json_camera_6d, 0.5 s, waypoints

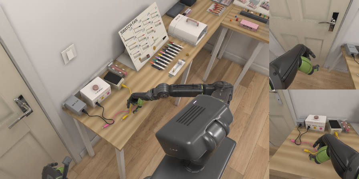R -18 109 1237, -43 82 38, -72 -56 41, 17, tips 15 25 125, 15 69 125, 7 43 75, -10 40 66, -22 39 60. L -314 322 925, 7 1 100, 99 11 -7, 17, tips 15 -24 124, 15 -69 126, 6 -44 74, -10 -40 66, -21 -39 59. Base. Camera 1119, 1 -60 -80
{"right": {"position": [-0.018, 0.109, 1.237], "rotation": [-0.548, 0.097, -0.831, -0.719, -0.563, 0.409], "gripper": 0.017, "thumb": [0.015, 0.025, 0.125], "index": [0.015, 0.069, 0.125], "middle": [0.007, 0.043, 0.075], "ring": [-0.010, 0.040, 0.066], "little": [-0.022, 0.039, 0.060]}, "left": {"position": [-0.314, 0.322, 0.925], "rotation": [0.108, -0.994, -0.003, 0.992, 0.107, -0.073], "gripper": 0.017, "thumb": [0.015, -0.024, 0.124], "index": [0.015, -0.069, 0.126], "middle": [0.006, -0.044, 0.074], "ring": [-0.010, -0.040, 0.066], "little": [-0.021, -0.039, 0.059]}, "base": [0.000, 0.000, 0.000]}

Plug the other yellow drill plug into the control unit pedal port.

{"right": {"position": [-0.053, 0.155, 1.267], "rotation": [-0.548, 0.096, -0.831, -0.719, -0.563, 0.409], "gripper": 0.017, "thumb": [0.015, 0.025, 0.124], "index": [0.015, 0.069, 0.125], "middle": [0.007, 0.043, 0.075], "ring": [-0.010, 0.040, 0.066], "little": [-0.021, 0.039, 0.059]}, "left": {"position": [-0.314, 0.322, 0.924], "rotation": [0.107, -0.994, -0.003, 0.992, 0.107, -0.073], "gripper": 0.017, "thumb": [0.015, -0.024, 0.124], "index": [0.015, -0.069, 0.126], "middle": [0.006, -0.044, 0.074], "ring": [-0.010, -0.040, 0.065], "little": [-0.022, -0.039, 0.059]}, "base": [0.000, 0.000, 0.000]}
